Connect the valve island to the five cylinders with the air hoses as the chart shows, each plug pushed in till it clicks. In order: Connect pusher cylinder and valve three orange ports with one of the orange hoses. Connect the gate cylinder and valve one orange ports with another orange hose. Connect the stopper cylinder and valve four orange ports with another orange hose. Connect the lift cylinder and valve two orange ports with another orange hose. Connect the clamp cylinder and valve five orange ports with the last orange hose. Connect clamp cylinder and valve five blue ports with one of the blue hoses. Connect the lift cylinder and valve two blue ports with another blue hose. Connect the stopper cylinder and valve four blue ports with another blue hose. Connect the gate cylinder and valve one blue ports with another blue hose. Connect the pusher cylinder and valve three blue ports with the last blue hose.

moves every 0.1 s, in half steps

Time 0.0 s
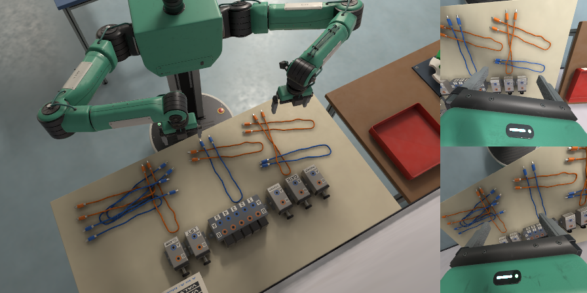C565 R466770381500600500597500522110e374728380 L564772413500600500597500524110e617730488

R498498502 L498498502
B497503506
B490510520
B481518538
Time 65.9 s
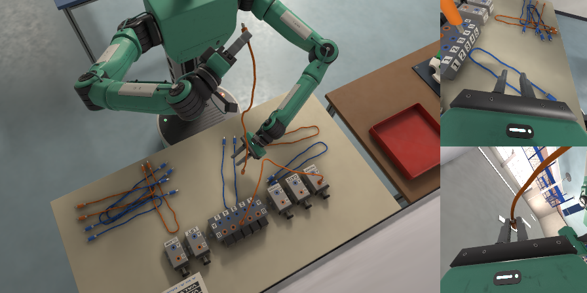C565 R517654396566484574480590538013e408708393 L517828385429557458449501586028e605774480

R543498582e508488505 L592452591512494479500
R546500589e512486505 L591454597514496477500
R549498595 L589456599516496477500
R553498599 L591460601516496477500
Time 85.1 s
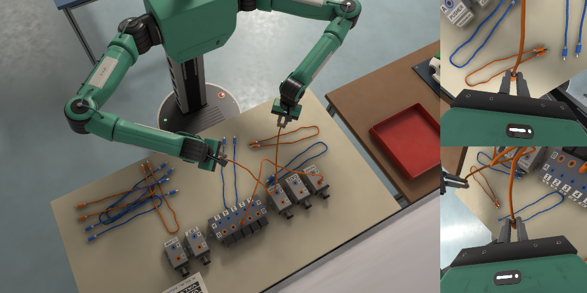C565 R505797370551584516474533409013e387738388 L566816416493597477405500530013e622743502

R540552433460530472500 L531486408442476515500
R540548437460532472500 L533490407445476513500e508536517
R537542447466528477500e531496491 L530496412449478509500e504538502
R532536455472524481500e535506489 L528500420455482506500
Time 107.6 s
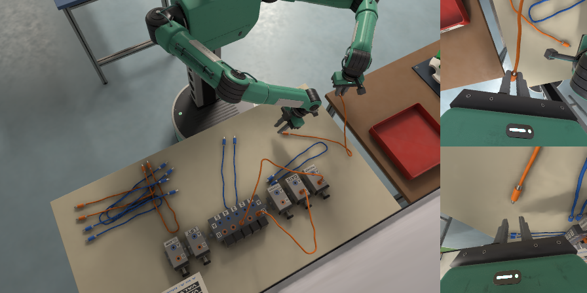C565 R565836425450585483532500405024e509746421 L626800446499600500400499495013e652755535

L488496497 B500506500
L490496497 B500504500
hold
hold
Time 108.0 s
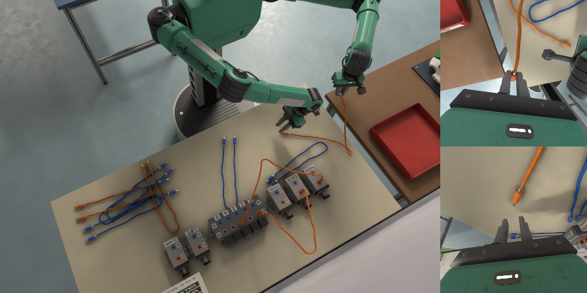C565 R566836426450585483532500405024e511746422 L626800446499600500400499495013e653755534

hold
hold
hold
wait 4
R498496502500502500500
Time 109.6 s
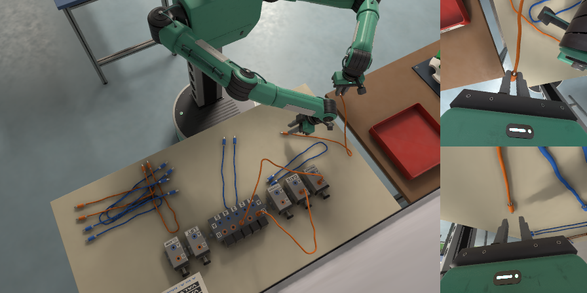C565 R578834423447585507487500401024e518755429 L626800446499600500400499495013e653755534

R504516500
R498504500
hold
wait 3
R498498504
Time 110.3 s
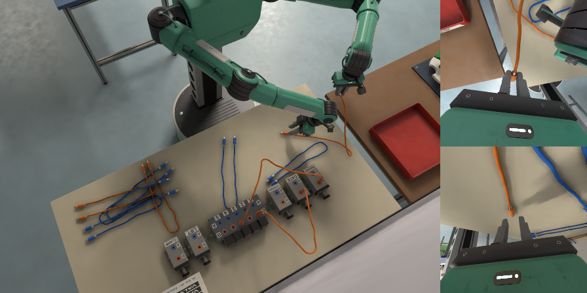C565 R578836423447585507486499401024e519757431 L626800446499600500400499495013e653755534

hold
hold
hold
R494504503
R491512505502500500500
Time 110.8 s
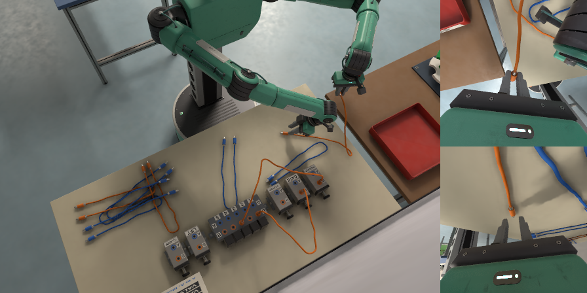C565 R578837424447585507486499401024e519757431 L626800446499600500400499495013e653755534

R489522505502498500500
R489530505
R489532505500498500500
R492528503
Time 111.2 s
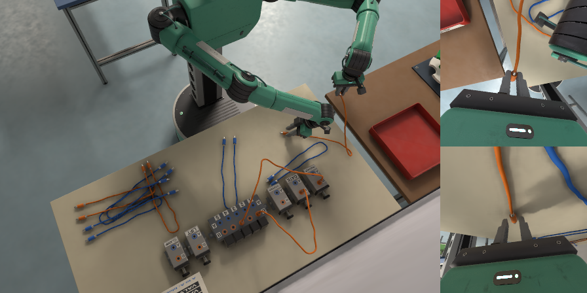C565 R577843424447584507487500401024e519761431 L626800446499600500400499495013e653755534

R494522503
R496514502
R496506500
hold
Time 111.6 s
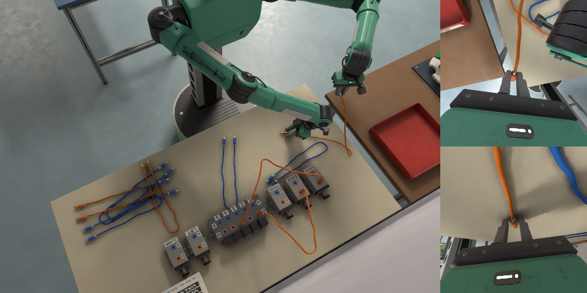C565 R576846425447584507487500401024e519763432 L626800446499600500400499495013e653755534

R496500502500500500500
hold
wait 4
R496498502500500500476
R496494500 L494498499
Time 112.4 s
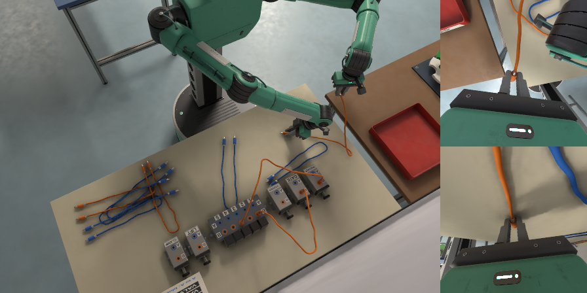C565 R576846425447584507487500401014e520763432 L626800446499600500400499495013e653755534

R496472500 L485500489498500500500
R494446499500500498500 L474502476496500500500
R489420493499504490500 L461504462494500499500
R478406482496510480500 L448506449490500499500
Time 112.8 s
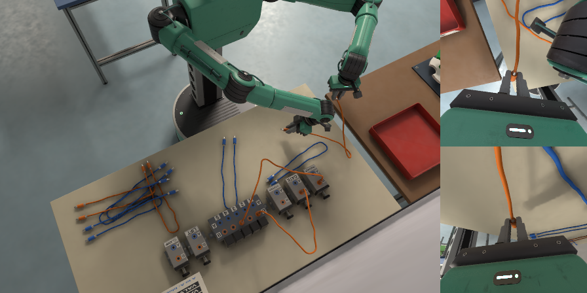C565 R575834423451587507485500401013e516755427 L620801440499600497400499495013e652756530

R460412460493516465500 L438510436484502499500
R445430445492520455500e370408408 L432512427480502498500
R432448433491522451500 L429514423478502500500
R428462431487522451500 L431512421476502500500
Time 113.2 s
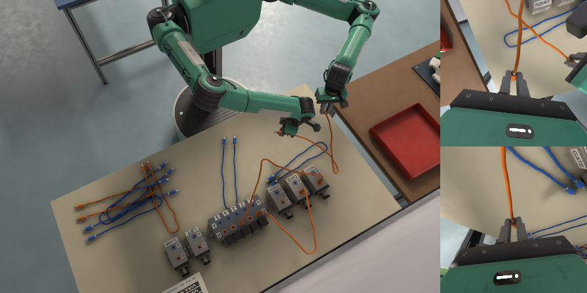C565 R564820411482598505471499404013e490735408 L606804424500599484400499496013e648759518

R424472427484522452500 L433514421472500499500
R423476423484522454500 L435514424468500499500
R421480422482522454500 L435514424468502499500
R421482420480520454500 L435514422466502499500e472526455
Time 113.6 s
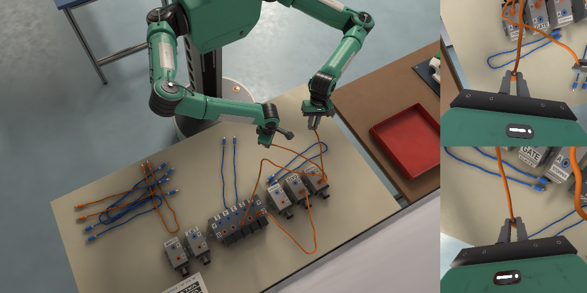C565 R548816394516598492456499410013e456728399 L593807407500593463400499497013e643764507

R419484418478520458500 L437516420464502499500e470524455
R419488416478520460500 L439516422464502499500
R420488414476520460500 L441516422464502501500
R418490410473520461500e376532519 L443516422464502501500
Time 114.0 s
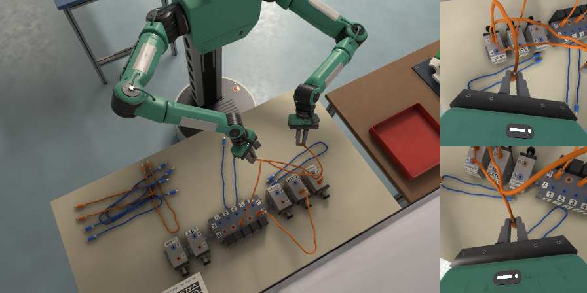C565 R531814375541586471443500418013e425730399 L580811390500581441400499499013e636770498

R418492408473520463500e389538524 L445518423462502500500
R418496406473518467500 L447520423462502498500
R421502402473516469500 L449526423464502499500
R421506398475516472500e423568529 L451526421466502501500
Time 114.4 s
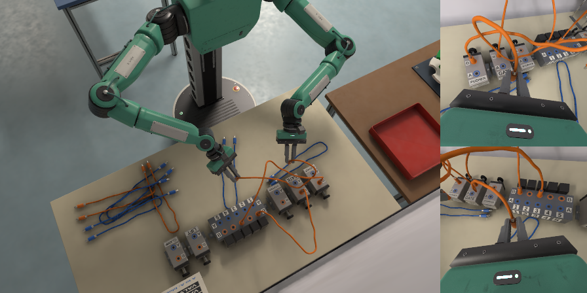C565 R514814354555567450433500426013e402741405 L568816373499563422400500501013e627781491

R427514395476516476500e450562521 L459530426470500501500
R440522394480512480500e470564515 L466530433476500500500e463534483
R462532408487508487500e496566504 L477530446484500501500e450534471
R483538424493504493500e514560495 L486526455490500499500e454528478
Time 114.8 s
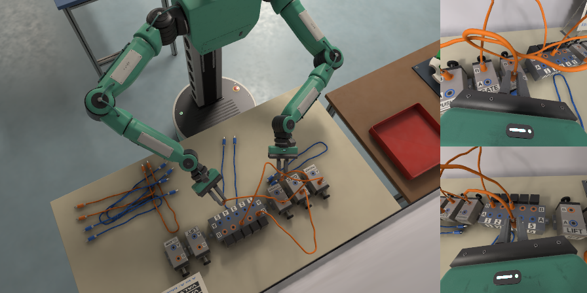C565 R502820333558554439428501431013e394754409 L561823359499551414400499501013e616789484

R503536446e531548487 L495526467
R513532465e531534487 L500522478
R511516485e523520490 L501510488
R506504499e513510495
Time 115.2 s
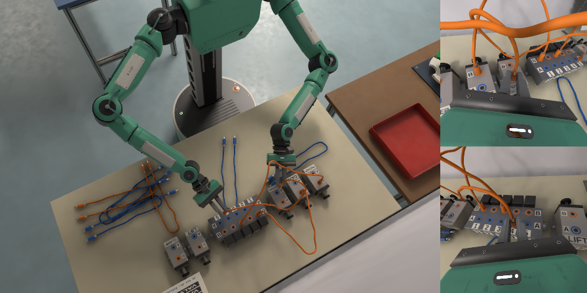C565 R504826326558553439427500431013e398761407 L561827354499550413400500501013e611792481

Re504502498
hold
hold
hold
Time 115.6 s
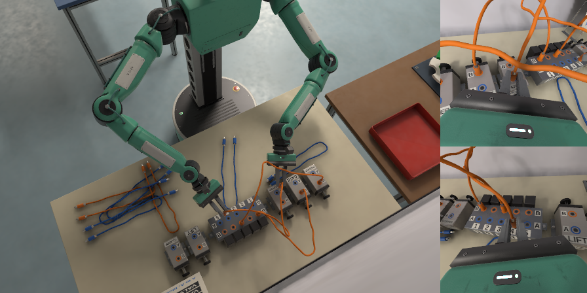C565 R504826326558553439427500431013e398761407 L561827354499550413400500501013e611792481

hold
R504496504 L502498504
R506496505 L505498507
hold
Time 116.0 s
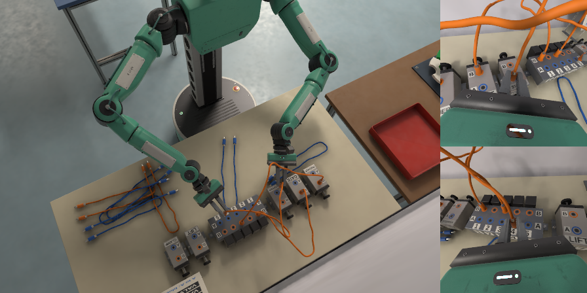C565 R504825326558553439427500431013e398761407 L562827355499550413400500501013e611792481

hold
R502496502
hold
hold
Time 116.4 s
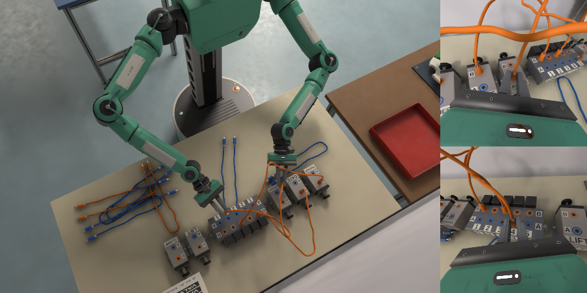C565 R504825326558553439427500431013e399761407 L561827355499550413400500501013e611792481

hold
hold
hold
hold
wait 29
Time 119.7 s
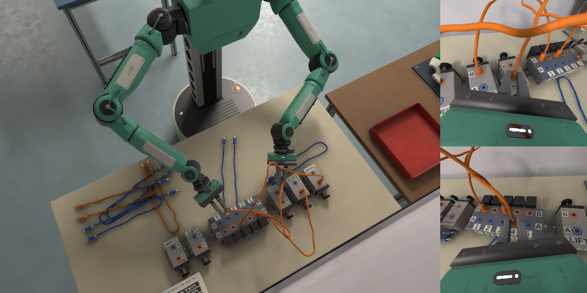C565 R505825326558553439427500431013e399761407 L562827355499550413400500501013e611792481

L503496492
R502496502 L504496480
R507496491498502498500 L503494466500500502500
R516496477e532496485 L506496456
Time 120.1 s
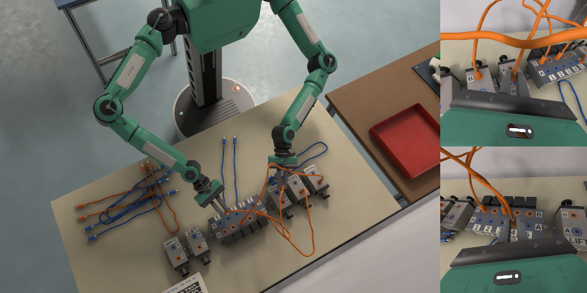C565 R505825325558553438427500432013e399762407 L562826350499550413400499501013e609791479

R527496464498500498500e546490478 L506496452502498502500
R532494455498500498500 L508498457
R528502462 L505504468
R521504472498502498500 L504508482
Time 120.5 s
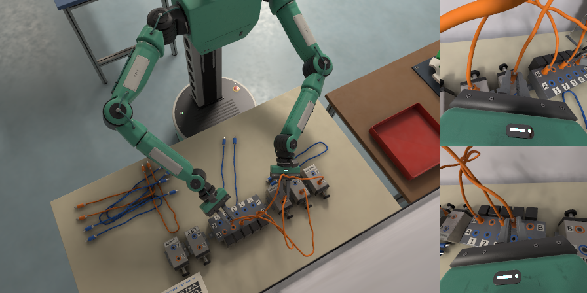C565 R511825316559551438427501431013e409760402 L563827340499551414400498500013e602788473

R511510487 L503510494
R502516498 L500514502
R500522504 L500522504
R500524504e510530501 L502526504
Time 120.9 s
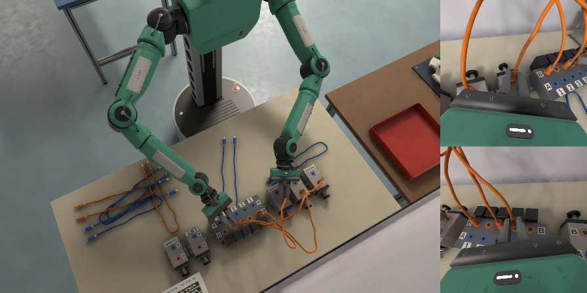C565 R512829314559550437427501432013e411764402 L564830339499551414400498500013e600789472

R500520502e510524501 L500520502
Re510512499
hold
hold
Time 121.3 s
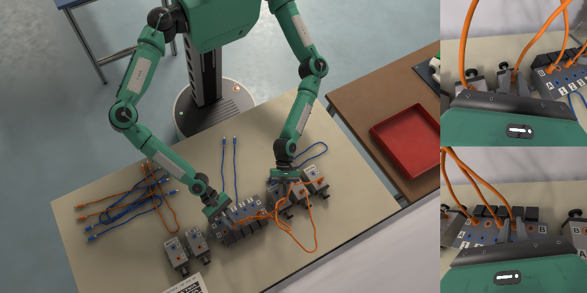C565 R512830314559550437427501432013e411767403 L564831340499550413400499500013e599790472

L500510502
hold
hold
hold
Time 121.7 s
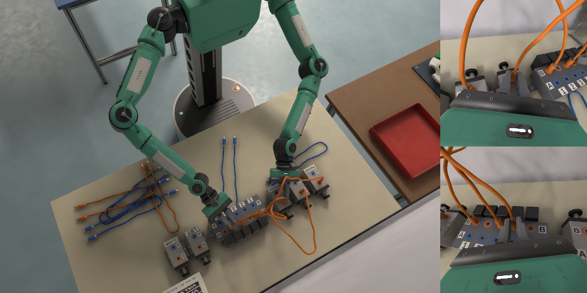C565 R512830314559550437427501432013e411767403 L564831340499550413400499500013e599790472

hold
hold
hold
hold
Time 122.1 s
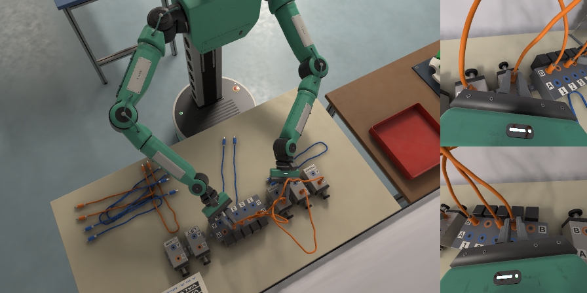C565 R512830314559550437427501432013e411767403 L564831340499550413400499500013e599790472

hold
hold
hold
hold
R500518502502498504500 L500520502506500503500
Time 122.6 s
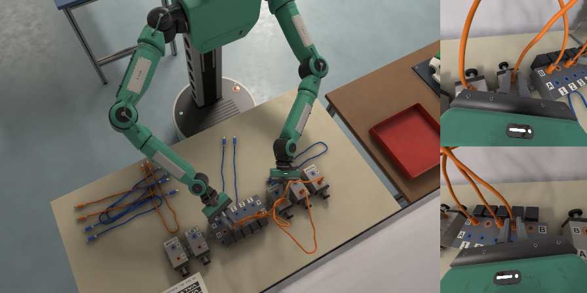C565 R512830314559550437427501432013e411767403 L564831340499550413400499500013e599790472

R500526502 L500528504
R500532502504500504500 L500534504506500501500
R500536502 L500538504
R498536504 L500532504
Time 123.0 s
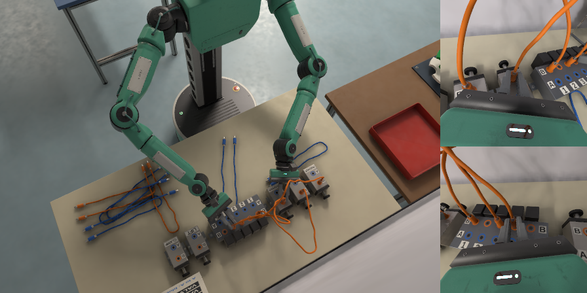C565 R512832314560550437427501431013e412768403 L564833340499550413400499500013e598791472

hold
R500518502 L500524504508500503500
R500510502 L500514504
R500500502 L500504504e503484490
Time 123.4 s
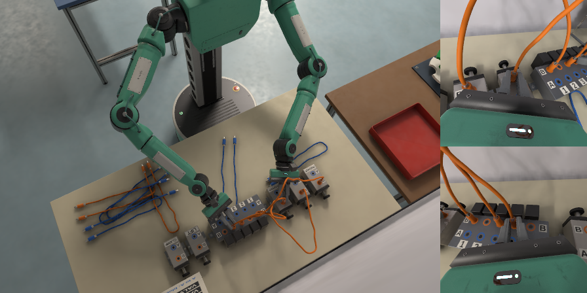C565 R512832314559550437427501432013e412768402 L564833340499550414400498500013e598791472

R500494502 L500498504
R500492502 L500496504
hold
hold
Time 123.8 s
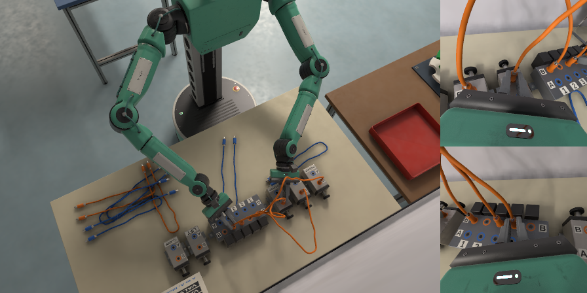C565 R512832314559552438427501431013e412765402 L564833339499553415400498500013e599789472

R500494502498500500511 L500496504500500500511
R500494504 L499496506
R488486519 L502486522
R475476534 L504476541
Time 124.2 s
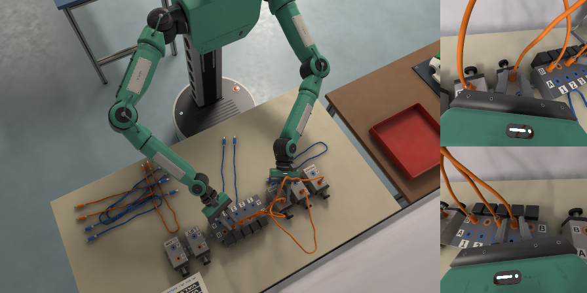C565 R511830315559552438427500432024e410765403 L563832341499553415400498500024e601789473

R463462551502500502500e450474515 L506464561
R458452566506498505500e440452521 L507456575502500500500
R452444586513498513500e442424521 L517452596510498501500
R450446604524496522500 L524452613520496502500
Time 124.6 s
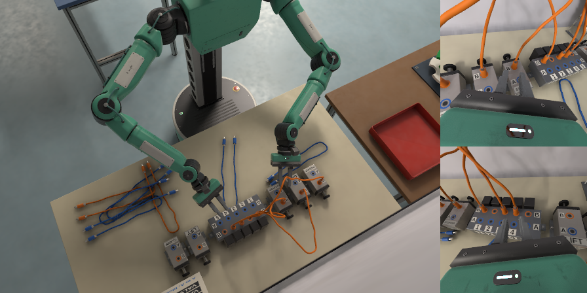C565 R502821328557557440427500431024e396756408 L565824356499555417400498499024e614788482

R455446616529496529500 L533454622528494501500
R462454623533494533500e470428521 L537460626532494499500e568450545
R470458628533494533500e478442518 L539464624534494499500e564448546
R474460630531494531500e484456517 L542468626536492501500e558452550
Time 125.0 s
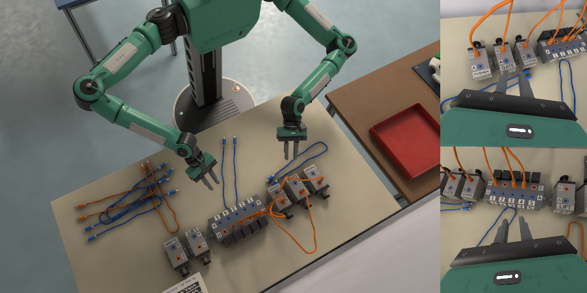C565 R493811353543579457430500429024e387740413 L572815382503571430400498495024e630778493

R480462629528494527500e487468513 L544470627534492501500e553456553
R485466621520496522500e489476511 L546470629532494501500
R491474596513498515500e495484506 L548472627530494501500
R496482568509498509500e502488502 L548474627528496503500
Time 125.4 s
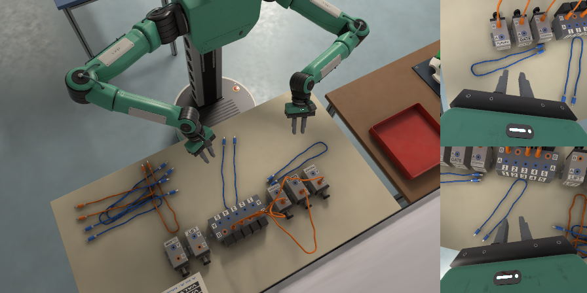C565 R490804377531590470432499427024e384736417 L582809409505585447401499489024e641770506

R499490536e502494500 L547474619522496502500
L544478609518496502500
L534482584512498501500
L523488558508500501500
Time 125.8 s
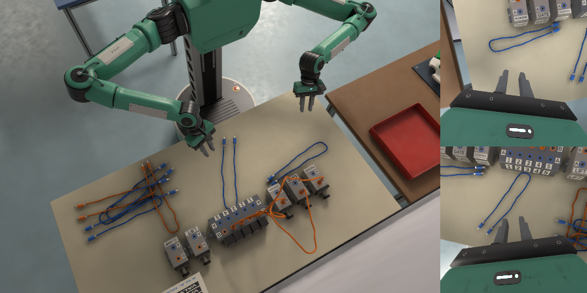C565 R489803381530591472432500426024e383735417 L590804431505591458401499487024e649765523

L511494531
hold
hold
hold
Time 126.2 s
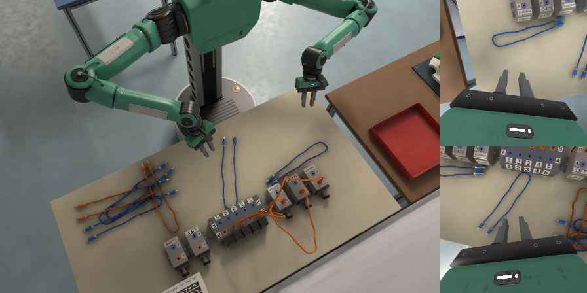C565 R489803381530591472432500426024e383735417 L592804434505591460401499487024e650764526

hold
hold
R498498502
hold
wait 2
